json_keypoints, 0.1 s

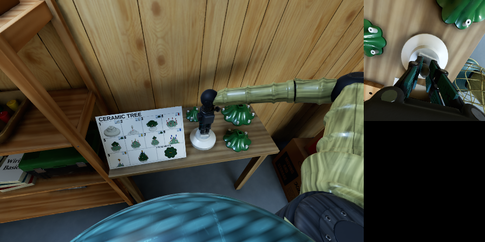R 631 -333 105, 1 1 -100, -100 9 0, 18. Base. Head -19 49. Camera 124 -26 847, 62 -21 -76, -32 -95 0
{"arm": {"points": [630.2, -333.8, 224.9, 650.0, -334.5, 105.0, 611.7, -331.0, 104.8]}, "base": [0.0, 0.0, 0.000], "head": [-0.328, 0.861]}

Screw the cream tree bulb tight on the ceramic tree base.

{"arm": {"points": [631.5, -333.7, 224.5, 645.8, -341.7, 104.4, 616.3, -324.9, 104.6]}, "head": [-0.325, 0.860]}
